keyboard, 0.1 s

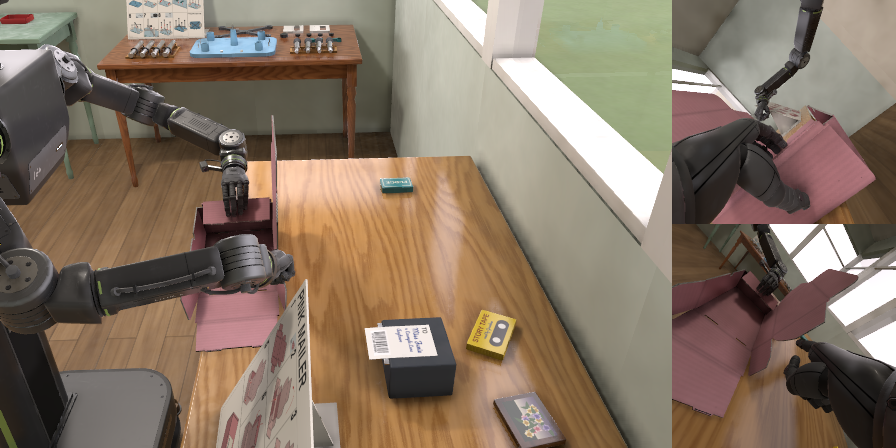R -115 664 836, 18 97 17, 13 -19 97, 0, tips 22 70 73, 22 120 82, 4 34 54, -9 32 49, -20 31 46. L -255 725 1212, 8 82 -57, -12 57 81, 60, tips 13 -3 105, 18 -74 105, 4 -76 105, -11 -73 102, -22 -71 93. Base. Camera 1567, 0 53 85, 100 1 0

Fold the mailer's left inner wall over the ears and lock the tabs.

R> a21 r1 w4 k1 e1 j1 L> x16 thumb 0 -1 0 ring 0 -2 0 little 0 1 0
